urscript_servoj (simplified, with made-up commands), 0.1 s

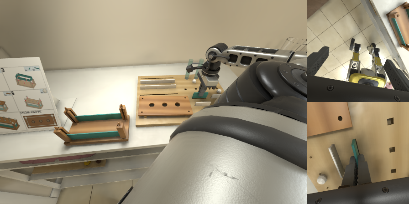R joints 101 119 -114 109 -100 78 -52, 198 -549 910, 0 0 -100, 69 -72 0, 4. L joints 145 40 -112 101 132 -98 56, 365 171 1254, 0 0 -100, 0 -100 0, 110. Torso joints 463. Base. Head -49 48. Camera 91 -60 1334, 44 -51 -74, -76 -65 0
right: servoj([1.7591, 2.0852, -1.9962, 1.9065, -1.7455, 1.3582, -0.9007])
right: rq_move(246)
left: servoj([2.5247, 0.6938, -1.9543, 1.7626, 2.3104, -1.7131, 0.9815])
left: rq_move(0)
set_torso([0.463])
set_base([0.000, 0.000, 0.0000])
set_head([-0.8582, 0.8398])

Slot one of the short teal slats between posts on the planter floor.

right: servoj([1.7797, 2.0721, -1.9281, 2.0227, -1.7351, 1.4607, -0.6520])
right: rq_move(255)
set_base([0.000, 0.000, 0.0001])
